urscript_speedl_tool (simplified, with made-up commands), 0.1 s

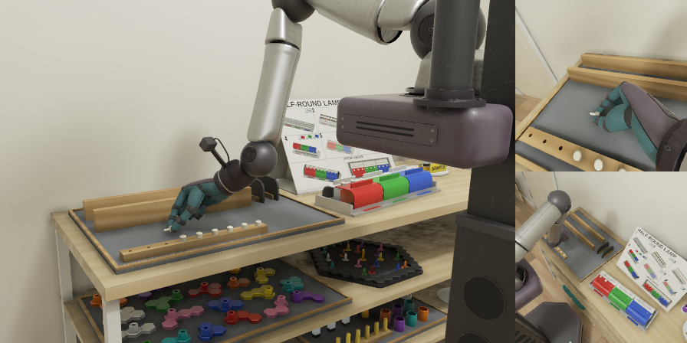R -177 336 970, -53 77 -34, -54 0 84, 0, tips 15 36 125, 16 58 126, 6 44 66, -10 41 59, -21 41 53. Base. Camera 369, 0 22 98, 100 -1 0

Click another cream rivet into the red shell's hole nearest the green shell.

speedl(in_tool([0.050, -0.038, 0.014, 0.01, -0.74, 0.03]), a=5)
rq_move(255)
set_thumb([0.000, 0.000, 0.000])
set_index([0.000, 0.000, 0.000])
set_middle([0.001, 0.001, 0.011])
set_ring([0.000, 0.000, 0.000])
set_little([0.000, 0.000, 0.000])
set_base([0.000, 0.000, 0.00])
